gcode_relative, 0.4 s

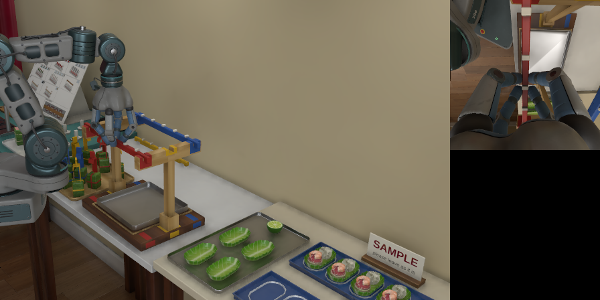R 384 -75 281, 0 0 -100, 95 -31 0, 19, tips 0 -18 157, 20 0 157, 0 20 157, -19 0 157. Base. Camera 267 -1558 879, 26 88 -39, 96 -27 3

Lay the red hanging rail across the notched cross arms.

G91 G1 X0.0 Y0.0 Z0.0 A0.0 B0.0 C0.0 S47.8
M100 (thumb) 0.0 -16.1 0.2
M100 (index) 15.2 0.0 0.3
M100 (middle) 0.0 15.1 0.3
M100 (ring) -16.2 0.0 0.3
